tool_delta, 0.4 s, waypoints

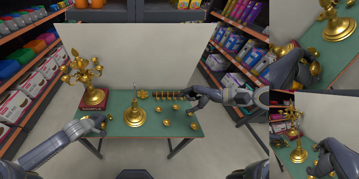R 212 382 271, -53 85 -6, -40 -18 90, 32, tips 15 14 124, 15 79 125, 6 44 74, -10 40 66, -21 39 59. L -192 627 282, 1 100 2, -26 2 -97, 32, tips 15 -22 125, 24 -69 126, 6 -69 125, -9 -40 65, -21 -40 59. Base. Head 0 47. Camera 673, 0 73 68, 100 0 0

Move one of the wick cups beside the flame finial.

R500500500500500500501t500500500i500500500m500500500r500500500l499501499 L499499503500500500498t500498500i499502499m500501500r500500500l499500499
